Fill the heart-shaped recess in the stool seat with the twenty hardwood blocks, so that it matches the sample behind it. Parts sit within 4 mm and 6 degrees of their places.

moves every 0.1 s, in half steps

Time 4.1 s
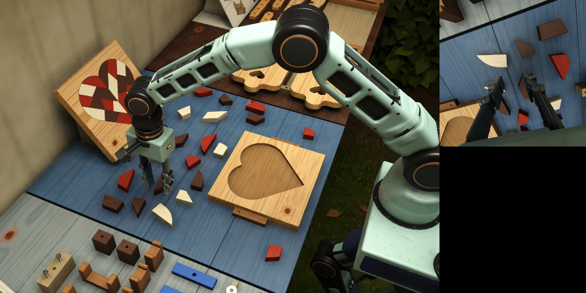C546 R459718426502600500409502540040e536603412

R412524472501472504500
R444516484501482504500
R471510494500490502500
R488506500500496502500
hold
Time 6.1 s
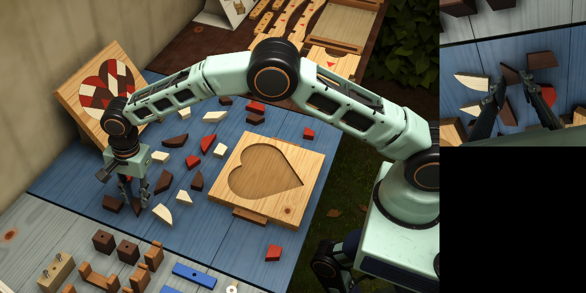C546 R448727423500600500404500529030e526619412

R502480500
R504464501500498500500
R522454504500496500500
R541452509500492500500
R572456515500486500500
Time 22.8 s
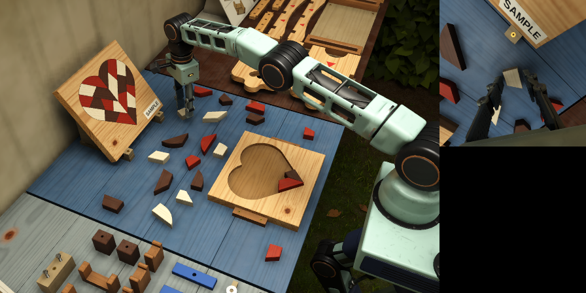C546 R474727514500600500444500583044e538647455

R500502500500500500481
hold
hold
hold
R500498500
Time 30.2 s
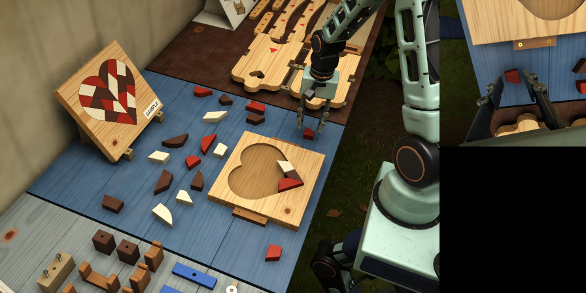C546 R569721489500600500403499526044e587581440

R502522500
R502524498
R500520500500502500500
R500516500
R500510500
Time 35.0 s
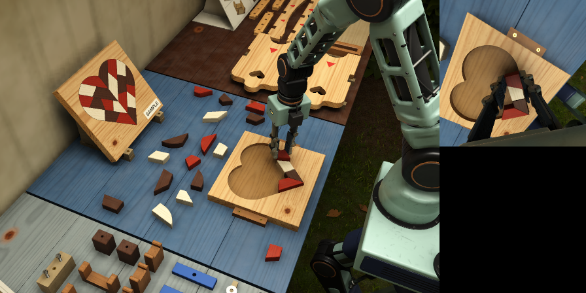C546 R545720462500600501593500537030e565579414

R500508498
R500508500
R500510500
R500510502
R500508500
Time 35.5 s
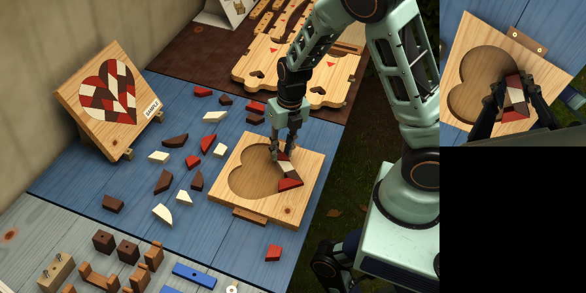C546 R545723462500600501593500537030e563580415

R500506500
hold
hold
R500502500500500500510
R500502500500500500509
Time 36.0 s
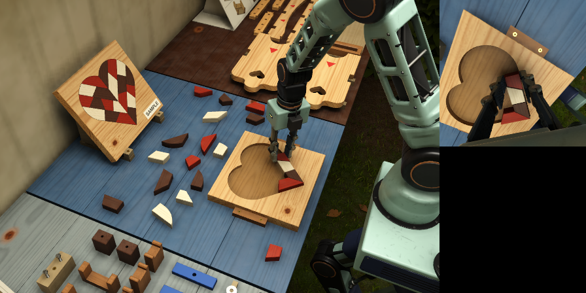C546 R545723462500600500593500537033e563581416

hold
hold
R500496500500500500504
R498486500
R495474497
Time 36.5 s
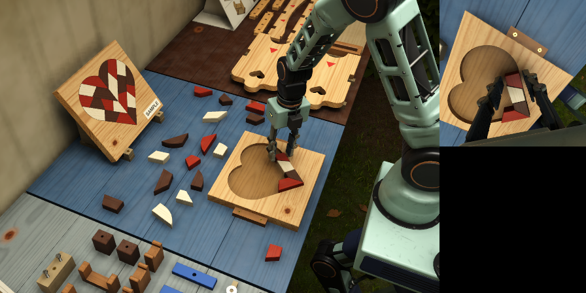C546 R545722462500600500593500537044e563580415

R481470492500506500500
R462472486500514500500
R432484476500522500500e473508462
R407494464500530500500
R390500457500536500500
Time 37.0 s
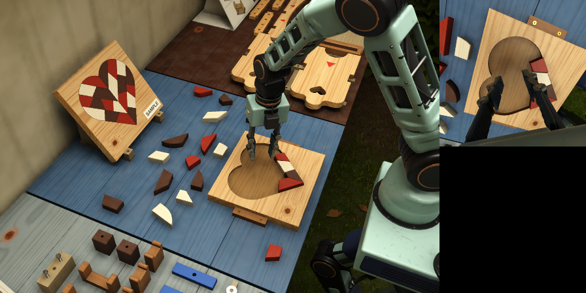C546 R528717455500600501598500518044e560580406

R387500456498538500500
R381500455498540500500
R383502455500538500500
R387502456500538502500
R400504461500534502500
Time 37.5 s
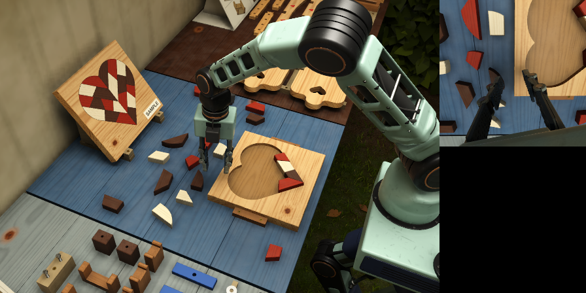C546 R496717443501600500598499482044e545591394

R422512472500526502500
R449518481500516502500
R475518491500508502500
R492516498500504502500
hold
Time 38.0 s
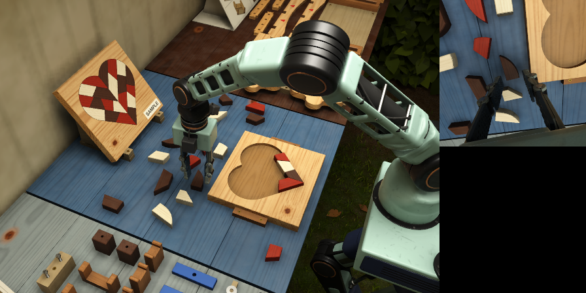C546 R487721439501600500596499471044e538598390

hold
hold
R500500500
R500502500
R500512500
R500522500500502500500
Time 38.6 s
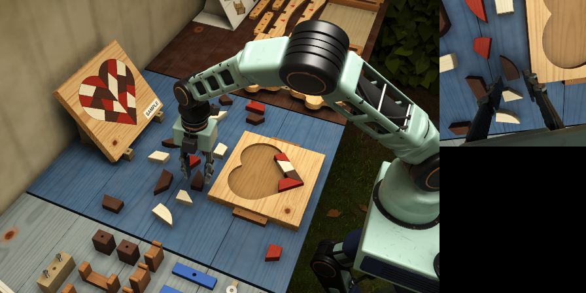C546 R487722439500600500596500471044e537599391

R498524500
R498522500
R500516500
R500510500
R500506500
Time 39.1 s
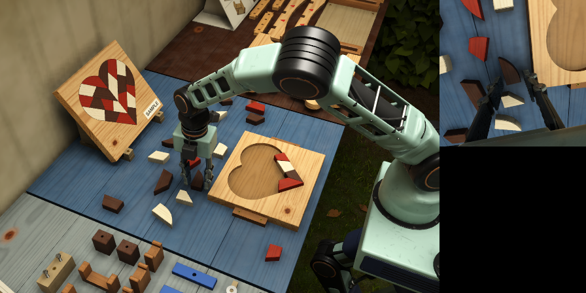C546 R487727439500600500595500470044e535601392

R500502500500500500481
hold
R500500500
hold
hold
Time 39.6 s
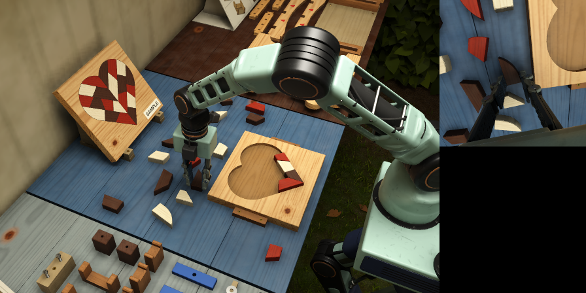C546 R487727439500600500595500470030e535602392

hold
R500498500500500500493
R500488500500500500504
R500474500
R500464500
R504460503e517482489
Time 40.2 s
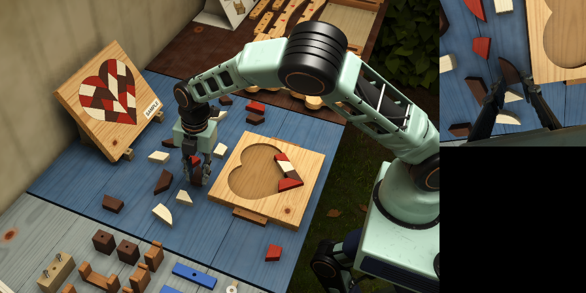C546 R487722439500600500595500470030e537599391

R518462510500494500500
R539466518500486500500
R566474534500478500500
R591482545500470500500
R604490550500464500500
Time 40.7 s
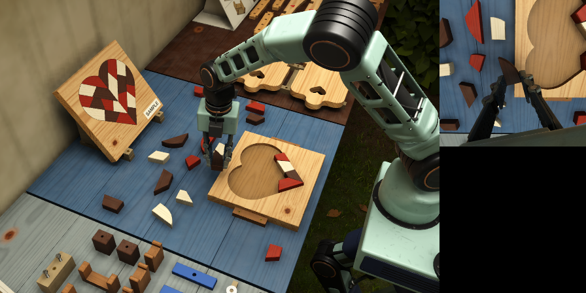C546 R503714447499600500599501489030e547589395

R611496554500460498500
R613500556500460498500
R615502556500460498500
R611500554500462498500
R600500547500466498500
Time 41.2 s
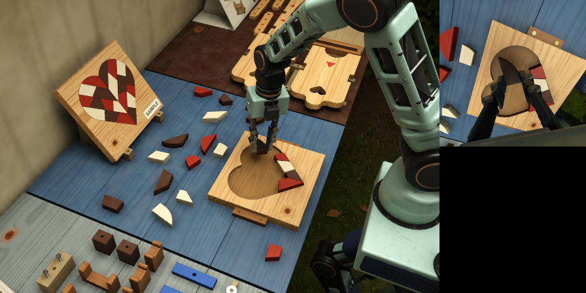C546 R531714461499600500597501522030e561580408

R576506536500472498500
R550512525500482498500
R524512513500492498500
R507512504
hold
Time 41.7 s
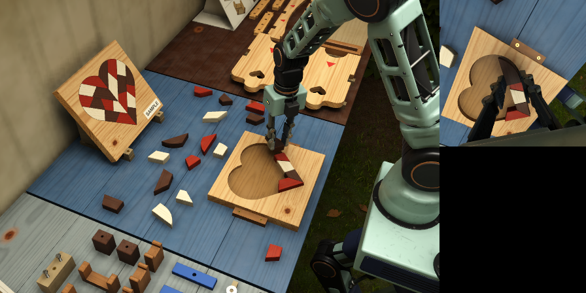C546 R543717467500600500593500536030e564580414

hold
hold
hold
R502504500502498500500
R502508500
R502510500
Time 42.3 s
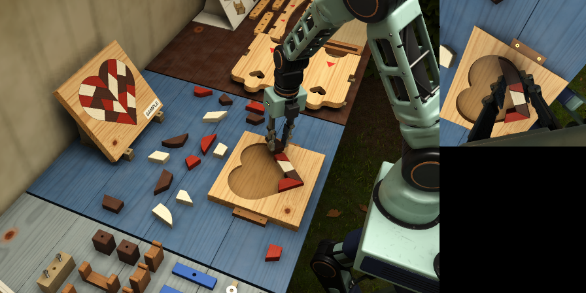C546 R543718467500600501593500537030e564580415

R500510500
R500510498
R500508498
R500506498
R500506498
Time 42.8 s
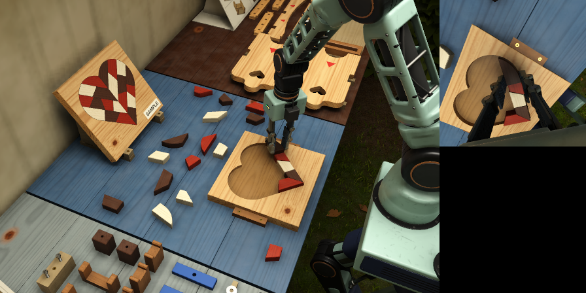C546 R543720467500600501593500537030e563581416

R500508498
R500508500
R500508500e489506502
R500508500e489506502
R500510500e493506505
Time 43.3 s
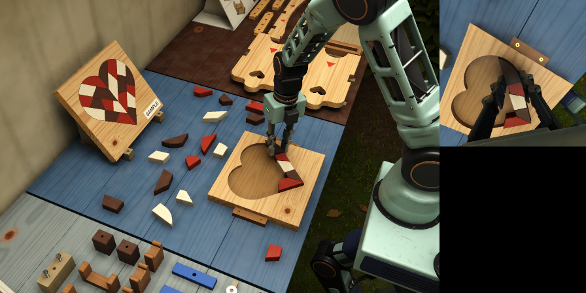C546 R543722466500600501593500537030e561582416

R500510500e495506505
hold
R500500500
hold
hold
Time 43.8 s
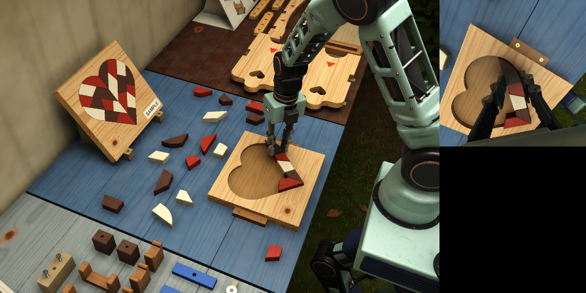C546 R543722467500600501593500537030e561582416

hold
hold
hold
R502494498
R502486498
R500476500
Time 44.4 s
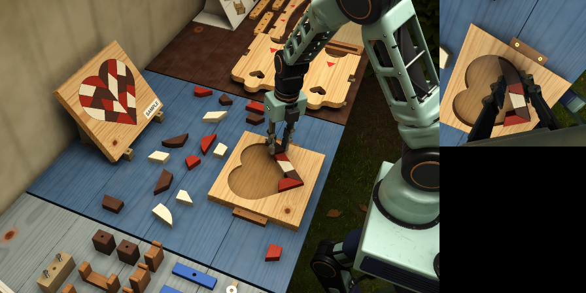C546 R543720466499600501593500537030e562581416

R500472502
R499480504498500500500
R499492504
R499500504
hold
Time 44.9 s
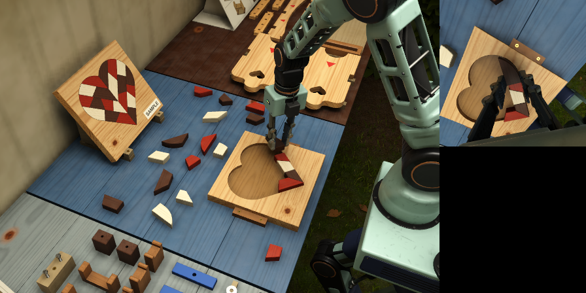C546 R543717467500600500593500537030e564580414

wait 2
R498504502
R498508502
R500510500
R500510500
R500510498
